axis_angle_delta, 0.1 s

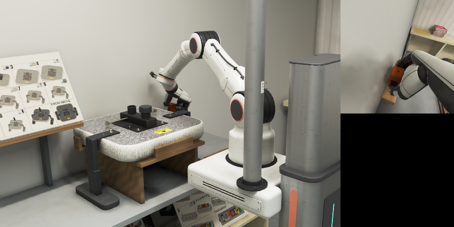R 832 -338 177, 40 0 -92, -1 -100 0, 54, tips 21 29 177, 33 104 178, 9 104 178, -14 57 94, -30 56 85. Base. Camera -692 1026 748, 72 -64 -27, -67 -74 -3

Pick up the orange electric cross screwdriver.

position: 0.1 0.0 0.1; rotation: -0.91 -0.40 0.11 0.1; gripper: 5.4; thumb: 0.0 0.0 0.0; index: 0.0 -0.1 0.0; middle: 0.0 0.0 0.0; ring: 0.0 0.0 0.0; little: 0.0 0.0 0.1
base: 0.0 0.0 0.0
